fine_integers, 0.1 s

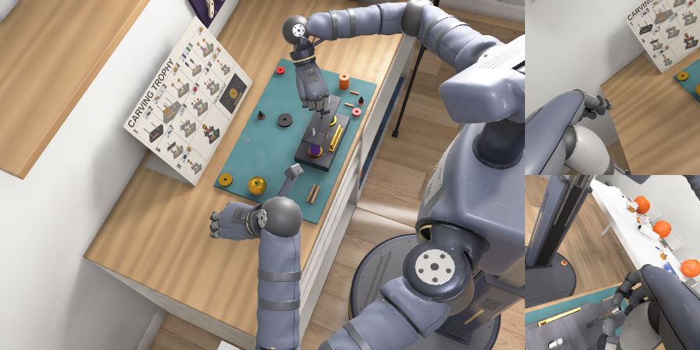R 461 -201 997, -8 9 -99, -65 75 12, 9, tips 18 29 107, 18 61 108, 6 44 65, -10 41 57, -22 41 52. L 448 239 1162, 0 0 -100, -100 0 0, 96, tips 15 12 123, 21 -106 124, 4 -106 125, -13 -107 122, -28 -104 102. Base. Camera 151 502 2114, 30 -36 -88, -90 -41 -13
46053,-20093,99736,10740,-28992,-1787,934,1796,2855,10687,1796,6136,10826,646,4442,6453,-1024,4127,5742,-2191,4116,5166,44753,23943,116200,22216,-22207,-8,9600,1511,1199,12309,2108,-10567,12423,399,-10621,12529,-1252,-10688,12155,-2814,-10439,10221,0,0,0

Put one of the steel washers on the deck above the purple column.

46073,-20021,99992,10736,-28997,-1787,1070,1795,2840,10634,1737,6622,10788,646,4295,7173,-1026,4041,6201,-2140,4020,5627,44734,23950,116220,22216,-22211,-3,9600,1511,1198,12309,2108,-10567,12423,399,-10621,12529,-1252,-10688,12155,-2814,-10439,10221,4,0,-2
